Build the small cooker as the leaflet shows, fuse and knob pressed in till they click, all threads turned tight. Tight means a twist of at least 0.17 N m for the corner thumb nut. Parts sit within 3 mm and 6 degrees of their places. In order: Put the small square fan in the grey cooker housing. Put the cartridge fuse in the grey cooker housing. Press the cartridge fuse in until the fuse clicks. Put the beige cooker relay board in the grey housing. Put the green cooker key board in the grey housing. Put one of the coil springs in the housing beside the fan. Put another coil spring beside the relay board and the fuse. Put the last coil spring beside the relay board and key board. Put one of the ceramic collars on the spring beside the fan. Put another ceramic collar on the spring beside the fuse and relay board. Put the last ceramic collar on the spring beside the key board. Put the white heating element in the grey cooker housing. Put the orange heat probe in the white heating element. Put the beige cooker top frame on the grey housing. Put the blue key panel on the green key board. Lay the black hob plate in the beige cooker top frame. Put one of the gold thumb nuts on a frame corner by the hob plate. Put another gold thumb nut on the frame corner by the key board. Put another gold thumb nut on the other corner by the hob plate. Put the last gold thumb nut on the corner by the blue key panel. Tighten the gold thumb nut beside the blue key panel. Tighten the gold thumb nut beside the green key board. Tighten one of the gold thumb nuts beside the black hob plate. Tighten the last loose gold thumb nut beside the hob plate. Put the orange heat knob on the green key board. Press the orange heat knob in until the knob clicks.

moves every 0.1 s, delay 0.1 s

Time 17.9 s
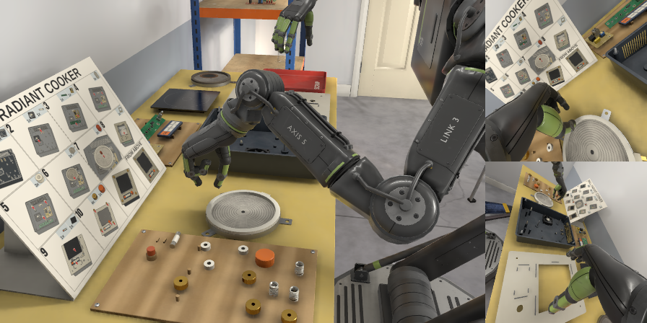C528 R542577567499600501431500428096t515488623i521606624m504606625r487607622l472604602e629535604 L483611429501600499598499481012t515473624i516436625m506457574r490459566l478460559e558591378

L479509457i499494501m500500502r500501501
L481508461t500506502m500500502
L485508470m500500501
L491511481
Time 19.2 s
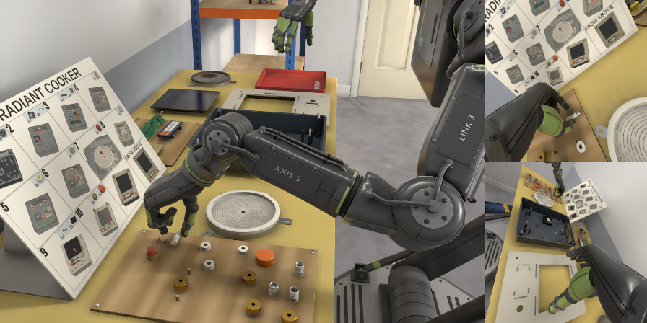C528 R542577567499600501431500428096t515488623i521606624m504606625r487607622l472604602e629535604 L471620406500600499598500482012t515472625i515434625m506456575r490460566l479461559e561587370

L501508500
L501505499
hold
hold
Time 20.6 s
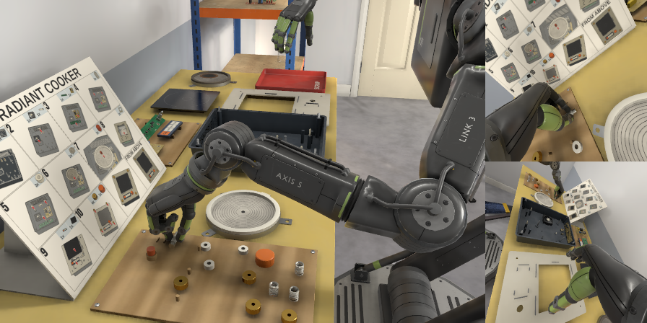C528 R542577567499600501431500428096t515488623i521606624m504606625r487607622l472604602e629535604 L471623406499600499598500481000t515461625i516442627m506456575r490460566l479461559e562588371

Lt501489496i502511496m500500497r500500497l500500497
L501500499t501490497i501507497m500500497
L502491499t501491497i501505497m500500497r500500497l500500497
L502481501t500498500i500497500m500500497r500500497
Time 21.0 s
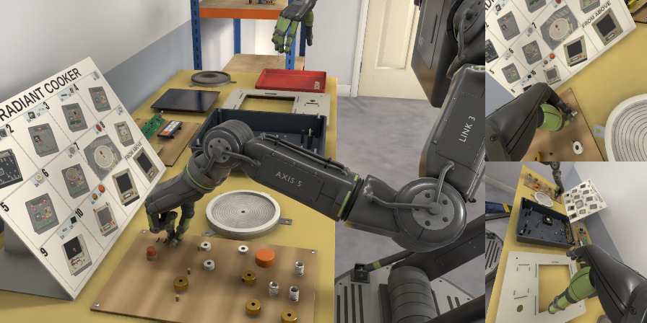C528 R542577567499600501431500428096t515488623i521606624m504606625r487607622l472604602e629535604 L471622406499600499598501481000t515459624i517449625m506456572r490460564l479461557e562588371

L502473512500500501500t501490497i502509497m500500497r500499498l500499499
L505472524500500502500t501490497m500500497r500499497l500499498
L508479538500500503500m500500497l501499498
L510486547501500503500t501491497i501511496m500500497r499500497l501499498
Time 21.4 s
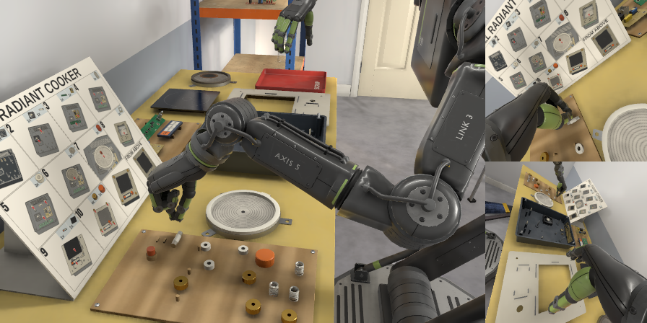C528 R542577567499600501431500428096t515488623i521606624m504606625r487607622l472604602e629535604 L472613411498600499598501481000t515457624i517447626m506456568r491459561l479460555e560587371

L510490552501500503500t501491498i500509497m500500497r499499498l500499498
L510491552501500503500t501491497l500499499
L510492551501501504500t501494498i501506498
L510492551501501504500t501497499i501504499m500500503r500500502l500501502
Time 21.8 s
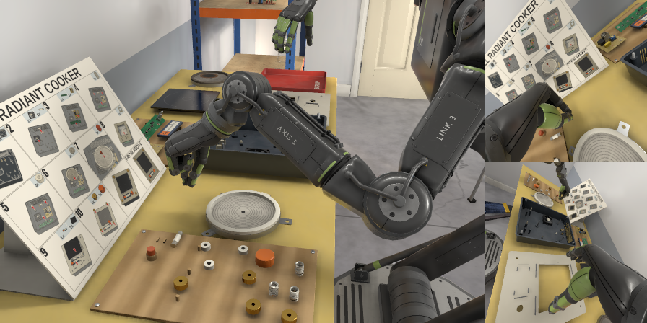C528 R542577567499600501431500428096t515488623i521606624m504606625r487607622l472604602e629535604 L476608433494600500598506482000t514458625i516448626m506456565r490458558l478459552e555591382

L510491551501500503500m500500504r500501503l500501503
L511491551501500503500t501496498i501503499m500500505r500501504l501501504
L511491550500500504500t501495498
L510492550500500504500
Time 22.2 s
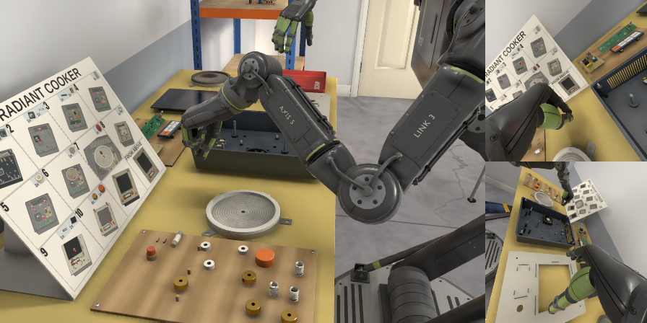C528 R542577567499600501431500428096t515488623i521606624m504606625r487607622l472604602e629535604 L480605455489599501598511481000t514459625i517448626m506456568r490459561l478460555e551595396

L510491550501501504500t501497499i500501500m500500501r500500501e490500536
L511492550501501503500i500499500m500500502r500500502l500501501e490497535
L510493549501500503500t500497499i500500499m500500503l500501502e486491531
L509496548501500503500t500494498i500503499m500500501r500500501l500500501e489491530
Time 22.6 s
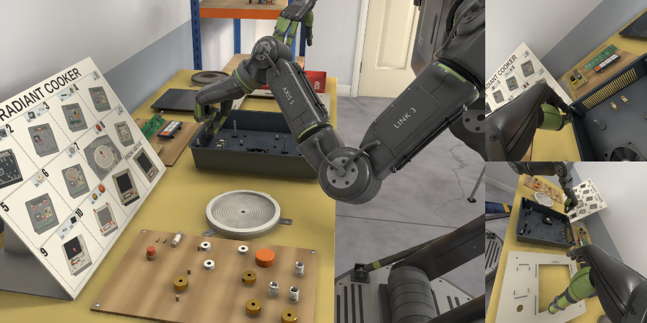C528 R542577567499600501431500428096t515488623i521606624m504606625r487607622l472604602e629536604 L484602477483599502597517481000t515460625i517449626m506456570r490459563l479460557e546595412

L508504543501500503500t500497499i500500499e497497529
L508513536501500503500i500499500e504503525
L506522525501500502500m500500501r500500501e508507515
L504527514t501497499l500500501e510508506
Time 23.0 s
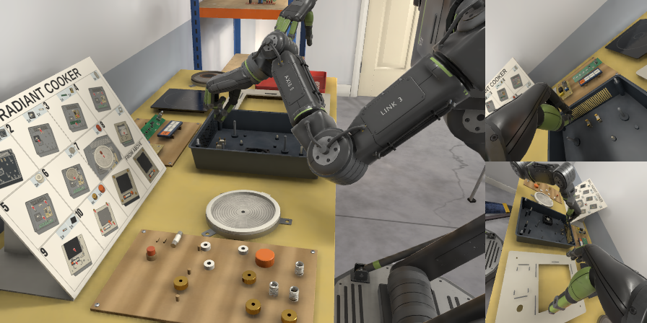C528 R542577567499600501431500428096t515488623i521606624m504606625r487607622l472604602e629536604 L487604497479598503596521481000t514461625i517449625m506456572r490459564l479460558e544593424

L502527506501500501500
L501523501m500500501
L501513499
hold
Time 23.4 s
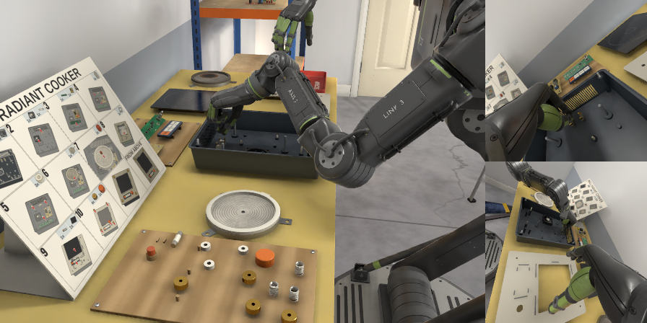C528 R542577567499600501431500427096t515488623i521606624m504606625r487607622l472604602e629536604 L488615501478597504596522481000t514461625i518450625m506456573r490459565l478460559e548596426

hold
hold
L500499499
hold
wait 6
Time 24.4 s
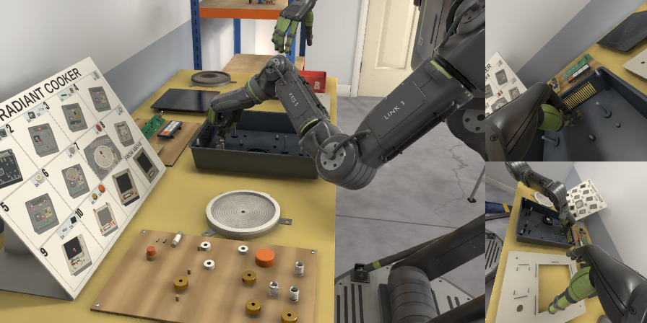C528 R542577567499600501431500428096t515488623i521606624m504606625r487607622l472604602e629536604 L488616501478597504596523482000t514461625i518450625m506456573r490459565l478460559e549597425

hold
hold
L501499499
Lt500497499
hold
hold
hold
hold
hold
hold
Lm500500499
hold
Li500498500
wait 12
L500486498i500498500
L500473496t500500499i500495501m500500501
L499464489500501499500t500506499i499490501r500500501
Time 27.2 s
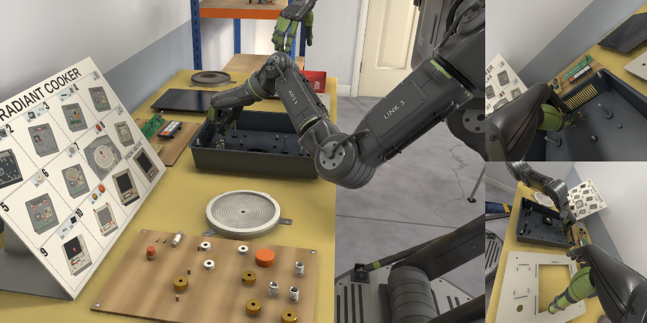C528 R542577567499600501431500428096t515488623i521606624m504606625r487607622l472604602e629536604 L488612501478597504596523482000t514461625i518450625m506456572r490459565l478460559e548596426

L498464479t500510499i499486501m500500502l501501501
L495472465499500498500i498487500
L493485455499500497500t501505500i499492499e494495469
L491498449499500496500i499497499e499498461
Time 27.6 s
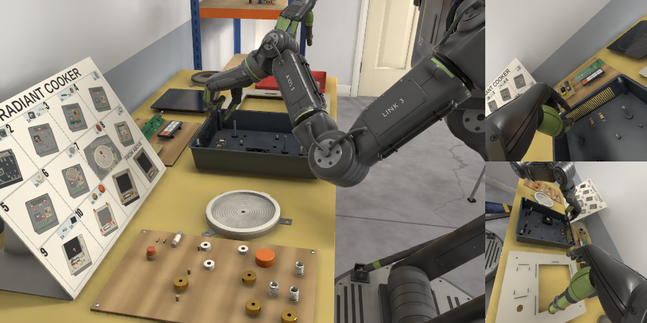C528 R542577567499600500431500428096t515488623i521606624m504606625r487607622l472604602e629536604 L486600490480598503596520481008t514470623i516438626m506456574r490459566l479461560e544593421

L491506447500500496500t500499501e505500459
L491510448500501496500t500499501i499500500
L491510448499501496500
L492510448499500496500t500499500
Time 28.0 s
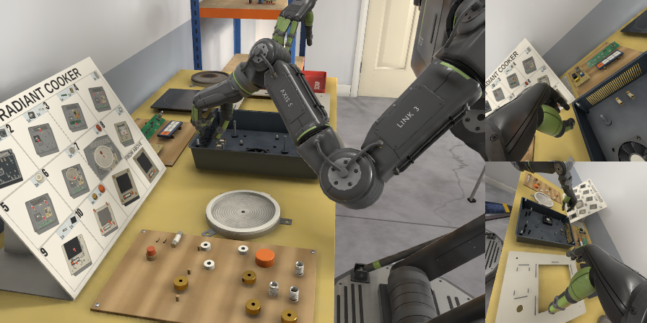C528 R542577567499600501431500428096t515488623i521606624m504606625r487607622l472604602e629535604 L482603468486599503597515480009t515470624i516436626m506456574r490459566l479461560e546593404

L491510448499500497500
L491511448499500497500
L491511448500500496500t500499500
L491511447500500496500
